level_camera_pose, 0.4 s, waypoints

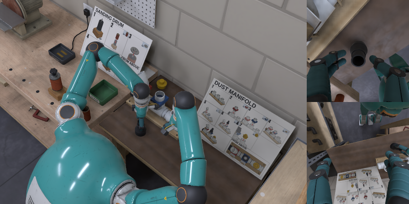R 139 1140 772, 0 100 0, -62 0 78, 126, tips 0 -75 146, 12 74 147, -12 74 147. L -4 1400 1054, -1 100 3, 7 3 -100, 56, tips 0 37 145, 12 -36 146, -12 -36 146. Base. Camera 1478, 3 76 65, 100 -4 0
R535785443500600500438500578126t500500500i500500500m500500500 L499850514499600503507503400056t500500500i500500500m500500500 B500500500

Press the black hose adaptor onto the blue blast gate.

L499855514500600503507503400058t500501500i500499500
